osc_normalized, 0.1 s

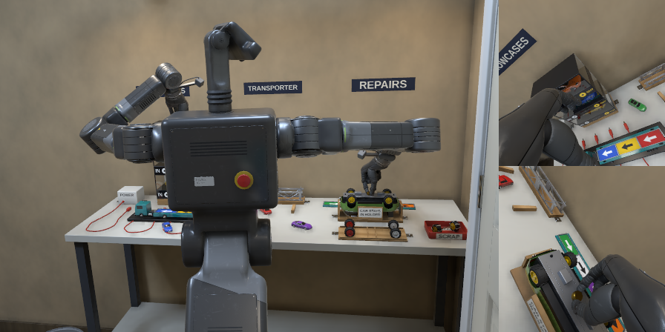R 450 -483 103, -1 0 -100, 94 35 -1, 4, tips 14 33 124, 16 61 125, 6 44 65, -9 41 58, -21 41 53. L 475 194 365, 0 0 -100, -100 0 0, 96, tips 15 12 123, 21 -106 124, 4 -106 125, -13 -107 122, -28 -104 102. Base. Camera -1241 -144 669, 96 6 -26, 5 -100 -5

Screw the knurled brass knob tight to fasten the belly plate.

[-0.004, 0.004, -0.007, 0.005, 0.003, -0.185, 1.00, 0.000, 0.000, 0.000, 0.000, 0.000, 0.000, 0.000, 0.000, 0.000, 0.000, 0.000, 0.000, 0.000, 0.000, 0.000, 0.000, 0.000, 0.000, 0.000, 0.000, 0.000, -1.00, 0.000, 0.000, 0.000, 0.000, 0.000, 0.000, 0.000, 0.000, 0.000, 0.000, 0.000, 0.000, 0.000, 0.000, 0.000, 0.000, 0.000, 0.000]
